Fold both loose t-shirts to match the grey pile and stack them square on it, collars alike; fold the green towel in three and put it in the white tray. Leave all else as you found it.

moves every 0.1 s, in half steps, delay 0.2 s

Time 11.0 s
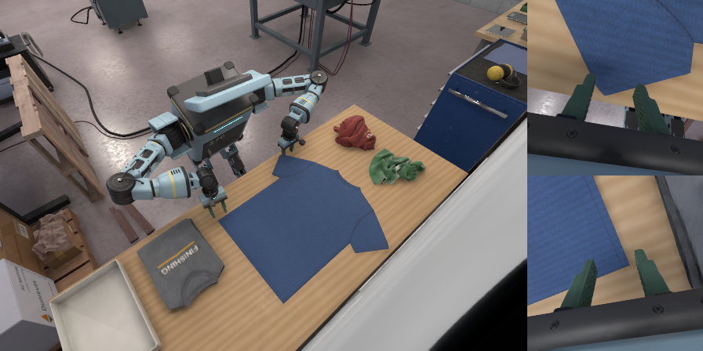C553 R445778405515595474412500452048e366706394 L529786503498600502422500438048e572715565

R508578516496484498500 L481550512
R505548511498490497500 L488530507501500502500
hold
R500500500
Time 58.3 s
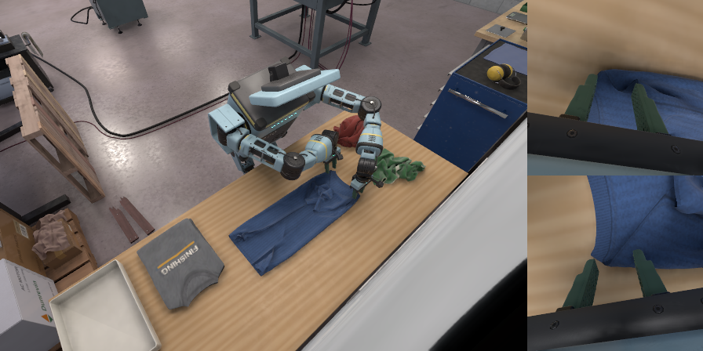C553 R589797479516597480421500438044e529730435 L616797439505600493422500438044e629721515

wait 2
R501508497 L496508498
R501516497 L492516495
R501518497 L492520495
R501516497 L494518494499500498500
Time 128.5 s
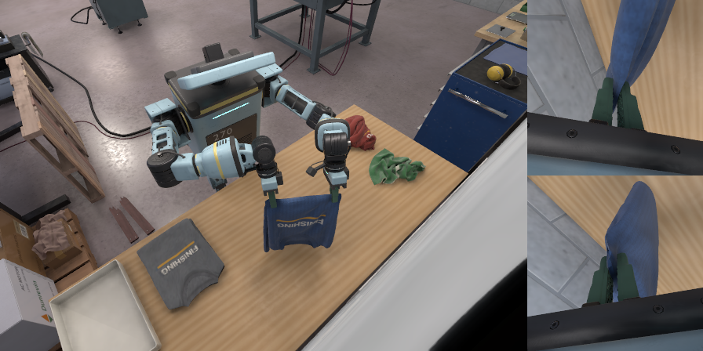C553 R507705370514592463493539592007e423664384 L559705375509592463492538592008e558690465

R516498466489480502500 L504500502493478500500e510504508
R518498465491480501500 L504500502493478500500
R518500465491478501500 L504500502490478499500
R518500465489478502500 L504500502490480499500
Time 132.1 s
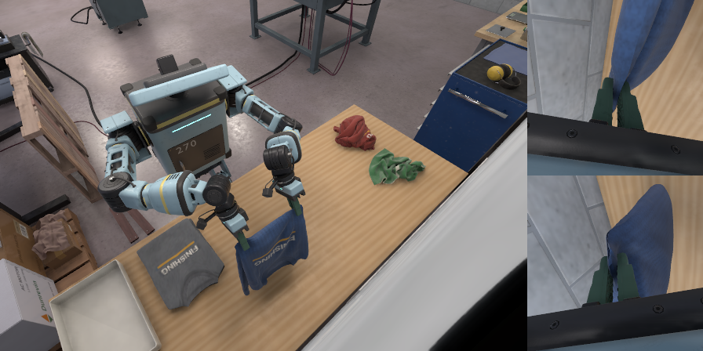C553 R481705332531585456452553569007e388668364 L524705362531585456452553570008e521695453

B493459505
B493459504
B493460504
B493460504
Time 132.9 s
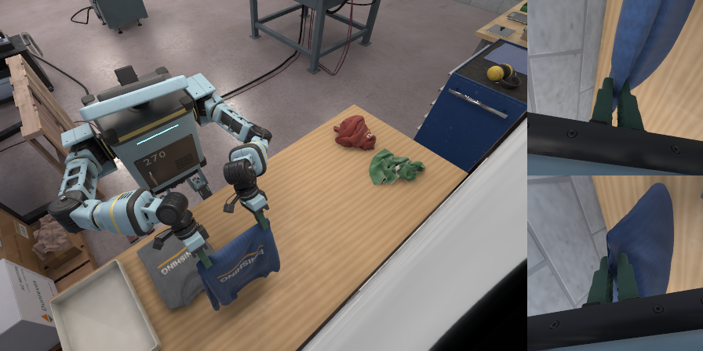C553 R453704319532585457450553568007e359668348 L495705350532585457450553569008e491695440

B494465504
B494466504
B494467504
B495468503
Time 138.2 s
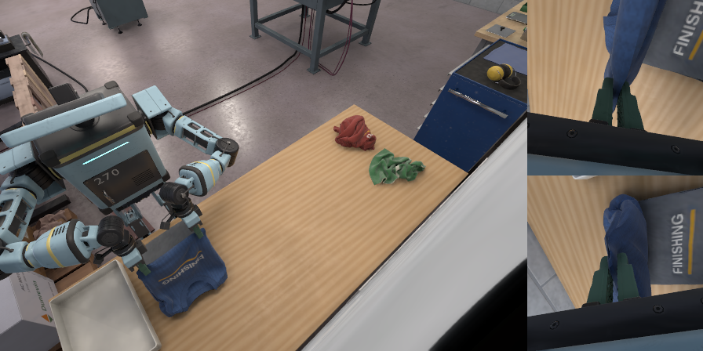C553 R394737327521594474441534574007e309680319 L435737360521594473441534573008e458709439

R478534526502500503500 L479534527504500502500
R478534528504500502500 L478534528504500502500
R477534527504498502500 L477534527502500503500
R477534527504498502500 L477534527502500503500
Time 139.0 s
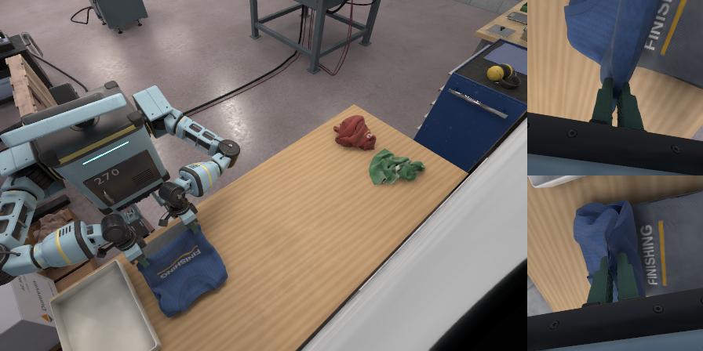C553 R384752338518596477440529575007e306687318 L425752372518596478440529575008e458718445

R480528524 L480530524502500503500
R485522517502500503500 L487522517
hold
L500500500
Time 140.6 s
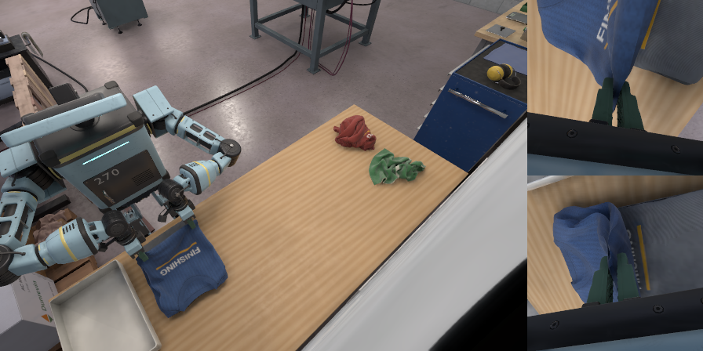C553 R379757346516597480440526575007e306690318 L420757379516597480439526575008e459721449

R492504517499500498500 L492504517e504494507
R484522520 L485522521499500498500
R481532522 L481532522
R481532522499500498500 L481532522499500498500
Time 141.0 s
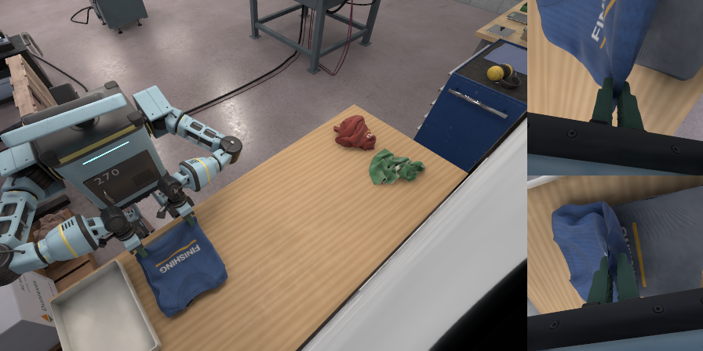C553 R378756349517596479440527575007e307689318 L419756383516597480439526575008e461717450

R481532522 L481532522
R481534522 L479532523499500498500
R481534522499498498500 L481532522
R481532522 L482532523
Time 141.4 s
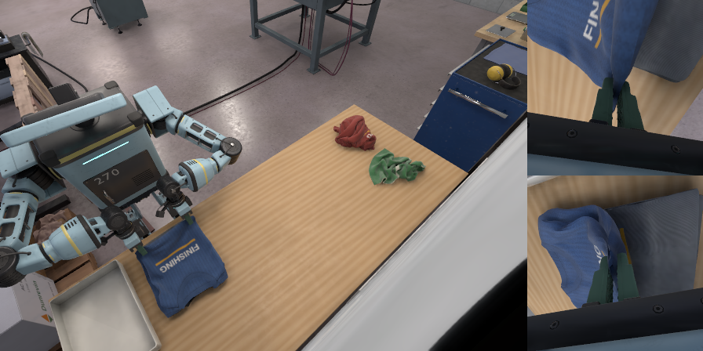C553 R374763354518596479440528575007e306693318 L415763387518596479440527575008e460722453

R479532523497500499500 L482532523497500499500
R482532523 L481532522
R482534523 L481534522
R481532522499500498500 L481532522499500498500
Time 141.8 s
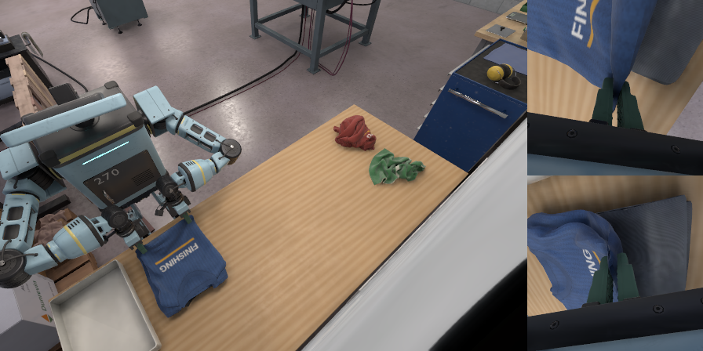C553 R370770359519595477440530574007e307698319 L411770392518596477440529575008e459726455

R481532522 L479532523
R481532522499500498500 L481532522499500498500
R485528517496500498500 L486530519496500498500
R489528512495500496500 L490526514495500496500
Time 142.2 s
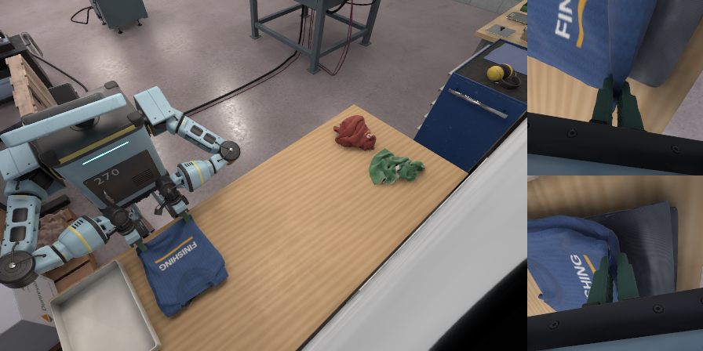C553 R366777364520595476441531574007e307704320 L407777397519595477440531574008e457731458

R492526510495500496500e509518506 L490526511495500496500
R490528511494498494500e509518506 L489526509494500494500
R491526508492498495500e505522508 L490526511494500494500
R489526509492500495500e504526510 L490526511492500495500
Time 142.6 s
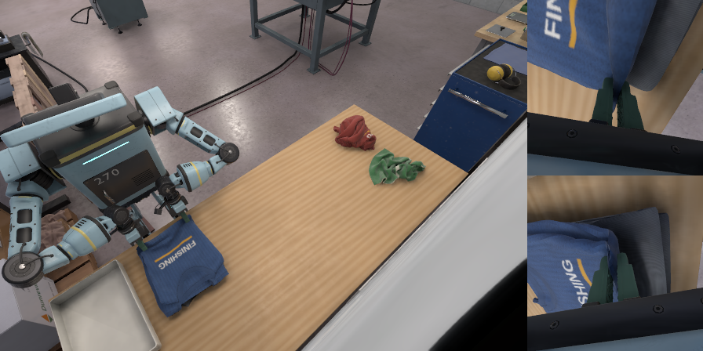C553 R364783367523594473442535573007e308710321 L404783400522594473442535573008e455735460

R490526511494500494500 L490526511492500495500
R492526510495500496500 L492526510495500496500
R496514505496500498500 L494516506
R497506502
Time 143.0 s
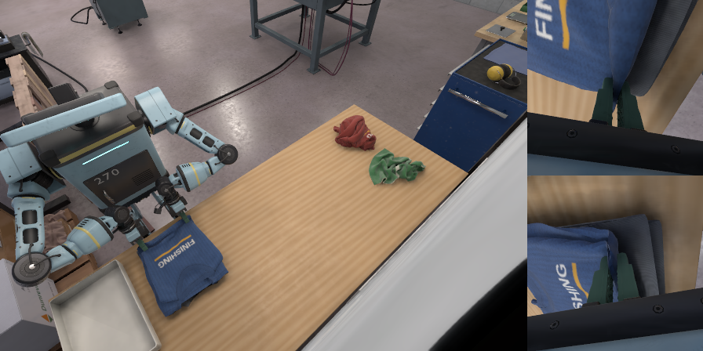C553 R361789369526591468443541571007e309715323 L402789402526591468443541571008e453738462

L498502501500500500500
hold
hold
R495494503501500502533 L497498507503500501533
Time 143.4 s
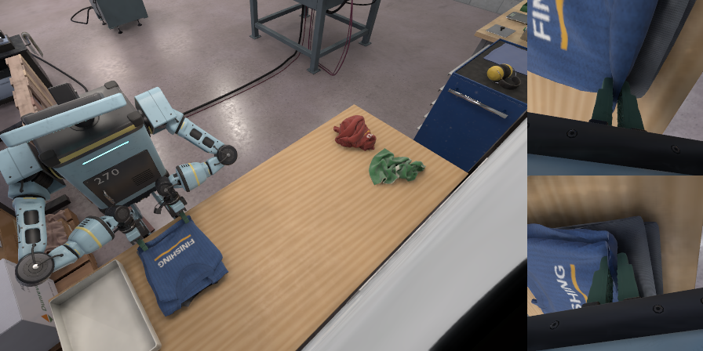C553 R361790369527590467443543570007e310717324 L402790402527590467443543570008e452739463

R493488507 L495492510
R491488508 L492488510
R492486510 L492486510
R490482511501500502500 L490482511501500502500
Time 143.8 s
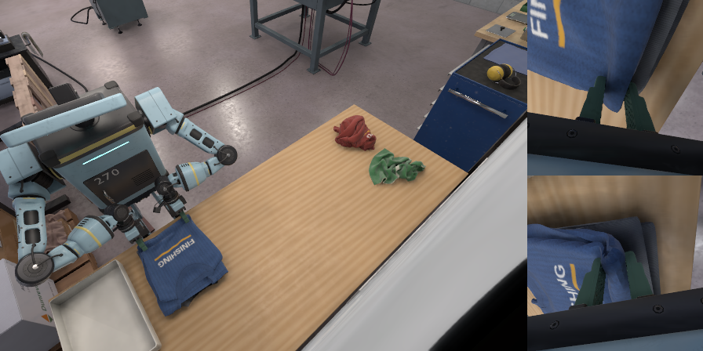C553 R360789370527591467443542571033e310717324 L401789404527591468443542571032e452740463

R490478514505500504500 L489478512505500504500
R490468511511500510500 L492466510511500510500
R493458507517500515500 L494458506519500514500e513476483
R496454505521500518500 L496454505521500518500e515472479
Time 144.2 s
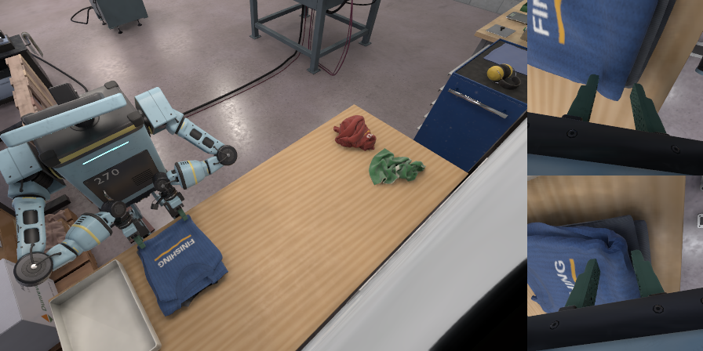C553 R358784373525592470442539572040e310716323 L399784406525592470442539572041e452740462

R498454501521498518500 L498452501521500518500e519460474
R504452476515486516500 L516446488519500512500e530432462
R513446447506474513500 L535436469515500505500e534410457
R517448430502468511500 L544432461513498501500e532402461
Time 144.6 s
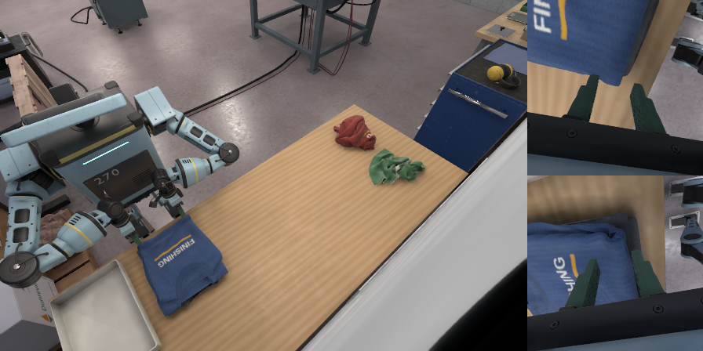C553 R357774373513598483437521575040e308708320 L399774407513598484439521577041e455733458

R516450428502466511500 L545434459512498500500e523414469
R516448428502466511500 L545432459512500500500e517414475
R517448430502466511500 L545434459512500500500e510426479
R517448430499466510500 L546434461512500500500e506428480
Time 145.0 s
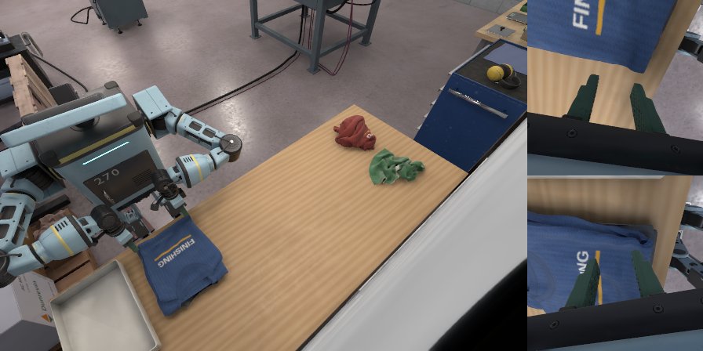C553 R360763358509599488420514558040e299694317 L408760398513599493438513578041e462714450

R517450430499466510500 L545434462514500500500e503430479
R516448428502464511500 L546432461513500499500e499424479
R516446428502464511500 L545432459512500500500e495422482
R517448430502466511500 L545434459512498500500e491420482
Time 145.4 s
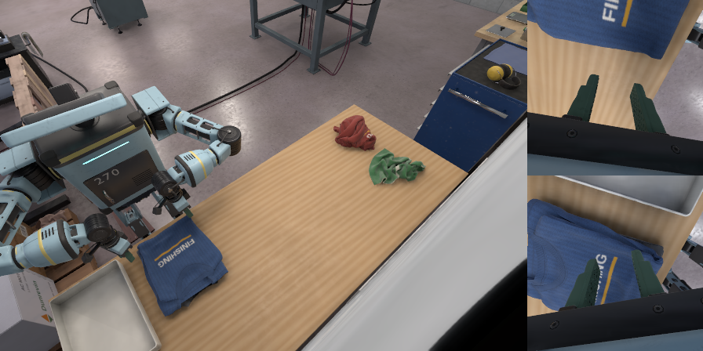C553 R364752343504599490407507536040e294685316 L418745390513599503439506579041e463698445

R516454435499468510500 L541438464512498500500e488426481
R509470459499480506500 L528458477e491452489
R503490486
R500498500500498500500
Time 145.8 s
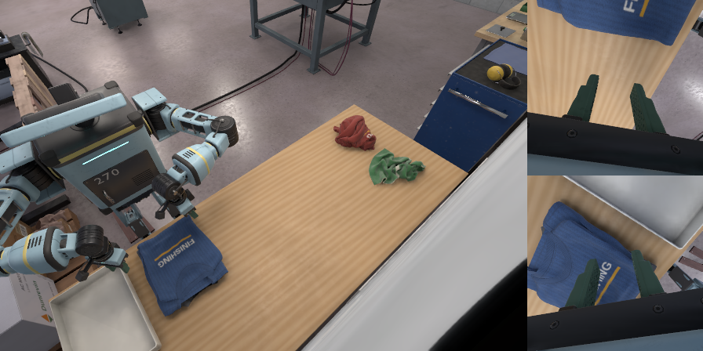C553 R367741329499600492401500513040e293679317 L427731382513598511438499578041e462681441

hold
hold
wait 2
R500500500
B500501500
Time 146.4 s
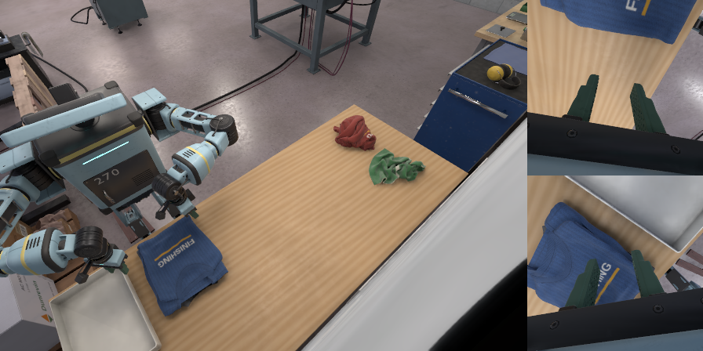C553 R367741328499600492401500512040e293679317 L427731382513598511438500578041e461680441

B500503500
L500500500 B500504500
B500505500
B499507500
B499508500
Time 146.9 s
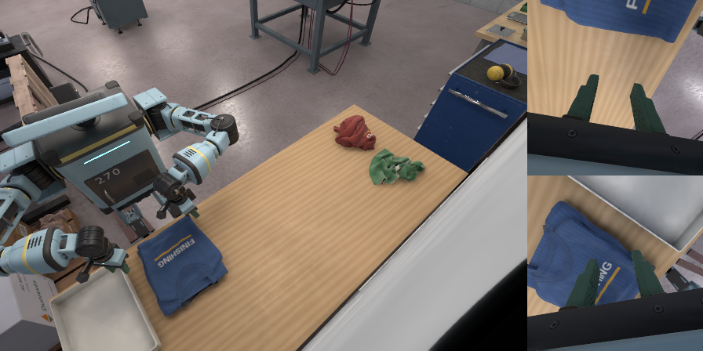C553 R368741329499600492401500512040e294679318 L428731382514598511438500578041e462680441

B499509500
B499510500
B499511500
B499513500
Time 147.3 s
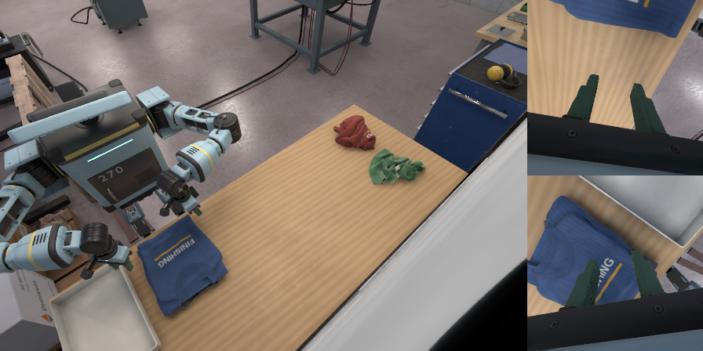C553 R371741332499600492401500512040e296679320 L430731385514598511438500578041e464680444

B499514500
B499515500
B499517500
B499518500
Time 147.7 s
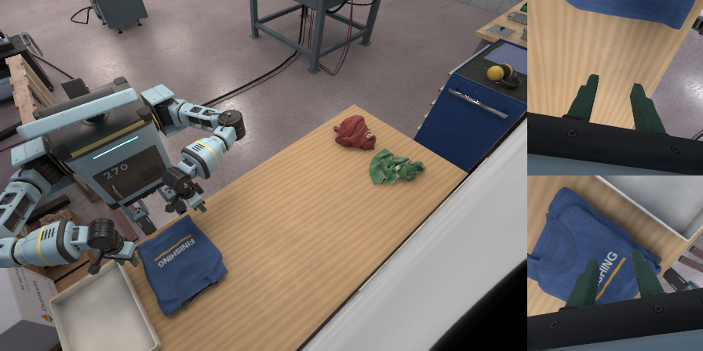C553 R375741335499600492401500512040e300679324 L435731389514598511438500578041e468680447

B499519500
B499520500
B498521500
B498522500
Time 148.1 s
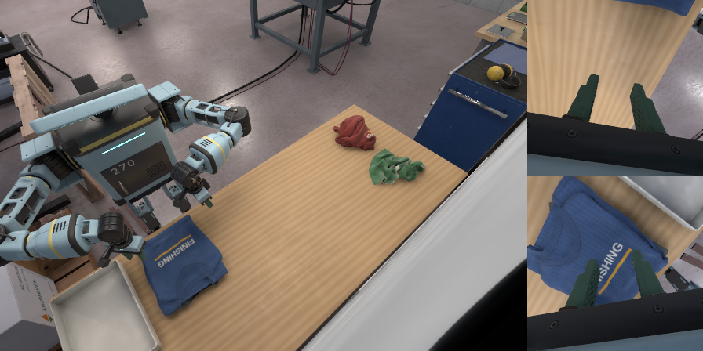C553 R381741341499600492401500512040e306679329 L440731394514598511438500578041e474680452

B498524500
B498525500
B498526500
B499526500
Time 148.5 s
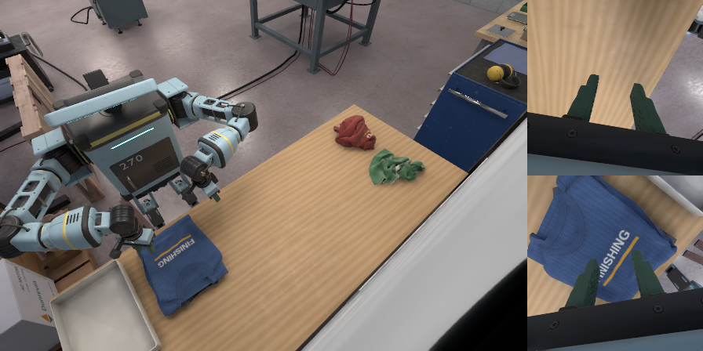C553 R388741347499600492401500512040e313679335 L447731401514598511438500578041e481680459

B498527500
B498528500
B498530500
B498531500
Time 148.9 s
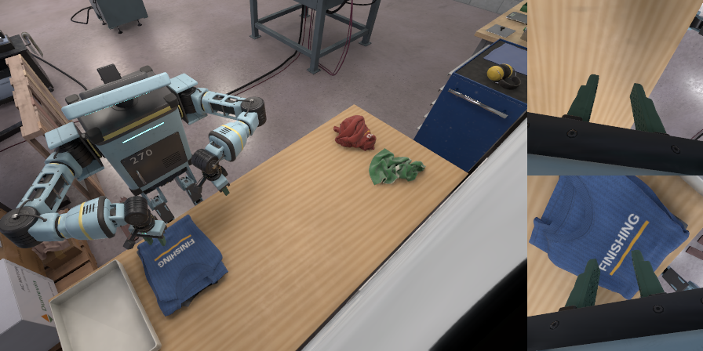C553 R396741355499600492401500512040e321679343 L456731408514598511438499578041e489680467

B498532500
B498532500
B497532500
B497534500
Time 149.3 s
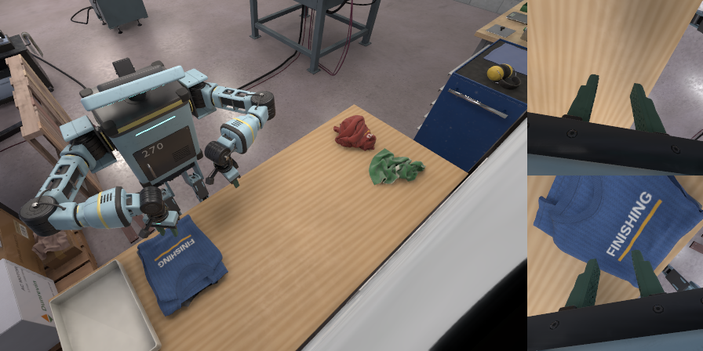C553 R407741364499600492401500512040e331679352 L466731418513598511438500578041e499680476

B497535500
B498535500
B498536500
B497536500
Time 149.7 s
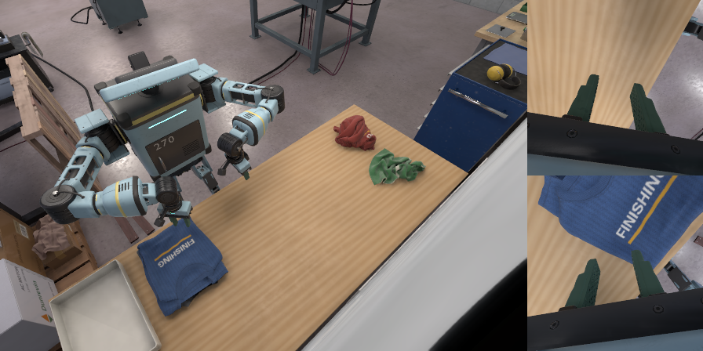C553 R417741374499600492401500512040e342679362 L477731428514598511438500578041e510680485

B497537500
B497538500
B497539500
B497540500
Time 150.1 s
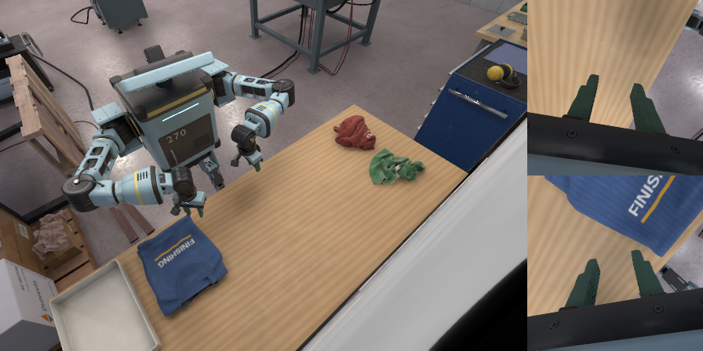C553 R429741385499600492401500512040e353679372 L488731438514598511438500578041e521680496

B497540500
B497539500
B497540501
B497541501
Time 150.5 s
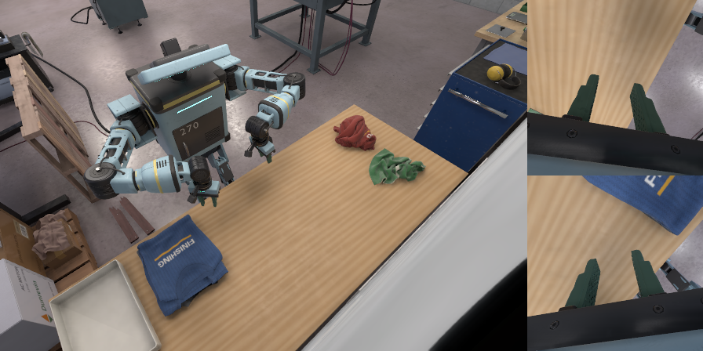C553 R442741397499600492401500512040e366679384 L501731450513598511438500578041e534680508

B497541500
B498541500
B498541500
B497541500
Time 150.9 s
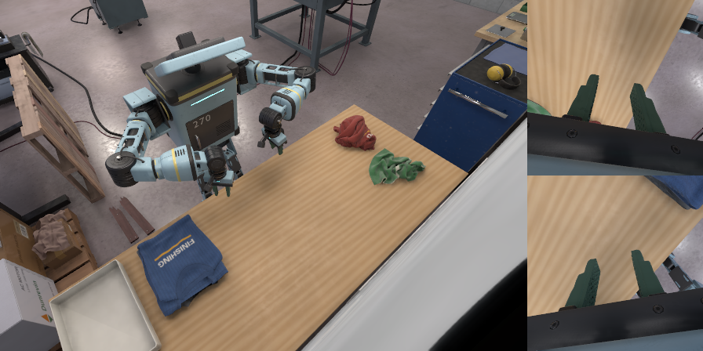C553 R455741409499600492401500511040e379679396 L514731462513598511438500578041e547680520

B497542500
B497542500
B497542500
B497542500
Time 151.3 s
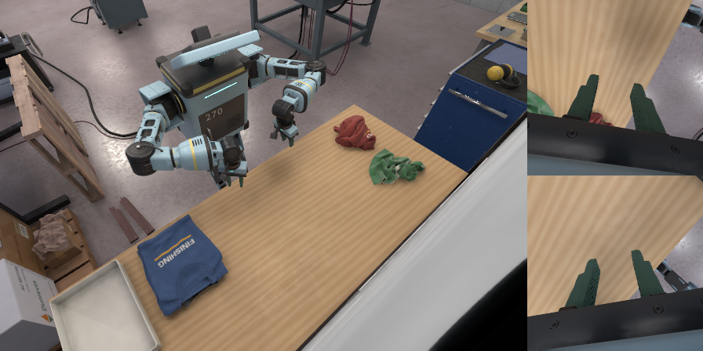C553 R468741420499600492401500511040e392679408 L527731474514598511438500578041e560680532

B497541500
B497542500
B497542500
B497542500
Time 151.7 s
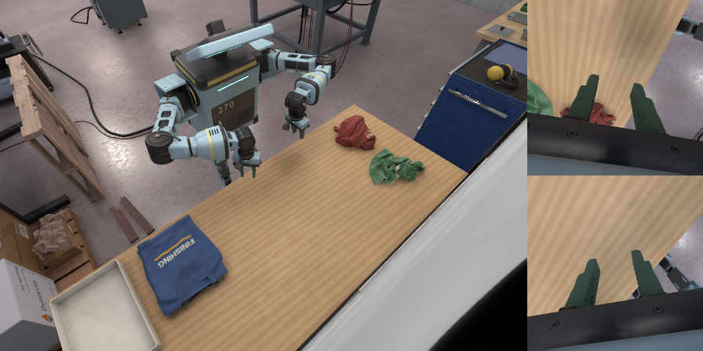C553 R481741433499600492401500511040e405679420 L541731486514598511438500578041e573680544

B497541500
B497541500
B497541500
B497541500
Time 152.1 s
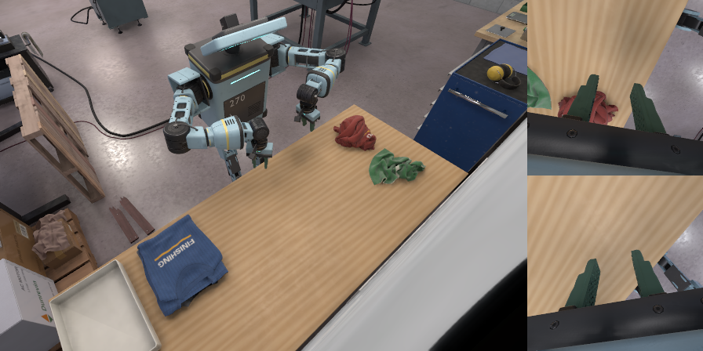C553 R495741445499600492401500511040e419679432 L554731499513598511438500578041e587680556

B497540500
B497540500
B497540500
B497539500
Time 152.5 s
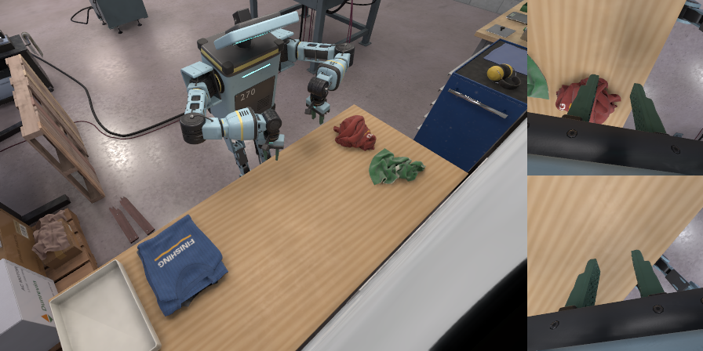C553 R508741457499600492401500511040e432679444 L567731510513598511438500578041e600680568

B497539500
B497538500
B497537500
B498537500
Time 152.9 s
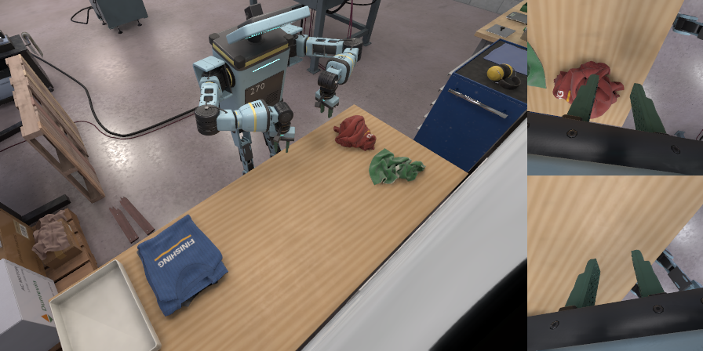C553 R520741468499600492401500511040e444679456 L580731522513598511438500578041e612680580

B498536500
B497536500
B497535500
B498534500
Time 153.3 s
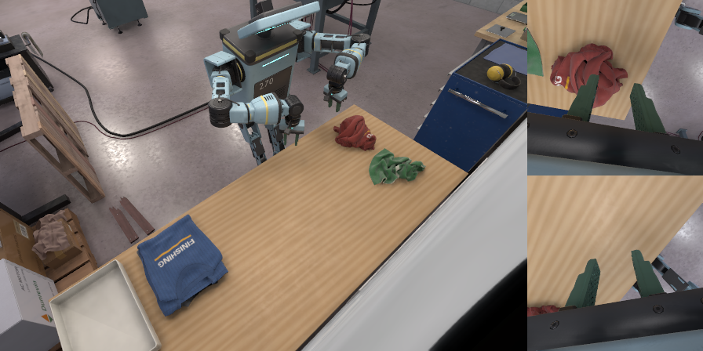C553 R532741479499600492401500511040e456679466 L591731533513598511438500578041e624680590

B498533500
B497533500
B497532500
B498531500
